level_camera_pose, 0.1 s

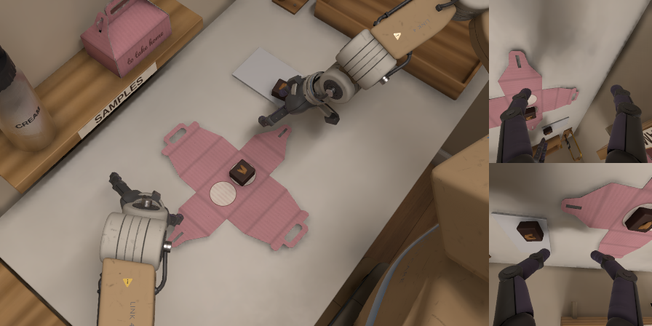R 79 913 585, -46 84 30, -56 0 -83, 66, tips 0 -41 146, 0 41 147. L -172 892 359, -15 83 54, -82 -41 41, 126, tips 0 74 146, 0 -73 147. Base. Camera 1003, 1 90 44, 100 -2 0
R520728396454584530444500417066t500500500i500500500 L457723340485583554418459541126t500500500i500500500 B500500500

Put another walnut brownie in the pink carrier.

R526728410451582528450500414066t500499500i500501500 Li500499500
